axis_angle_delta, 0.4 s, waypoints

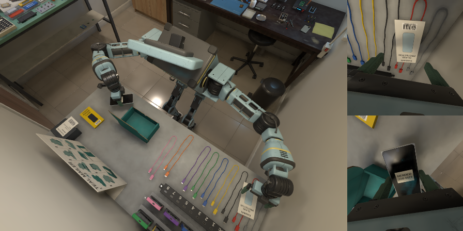R 463 -199 966, 0 1 -100, -70 -72 -1, 71. L 461 733 947, 26 5 -96, -9 100 2, 110. Base. Camera 702 416 1883, -34 -27 -90, -61 79 -1

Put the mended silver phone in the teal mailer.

right position: -0.3 5.8 0.8; rotation: 0.02 0.02 -1.00 17.4; gripper: 6.2
left position: -0.1 1.7 -2.8; rotation: -0.10 -0.09 0.99 9.0
base: 0.0 0.0 0.0
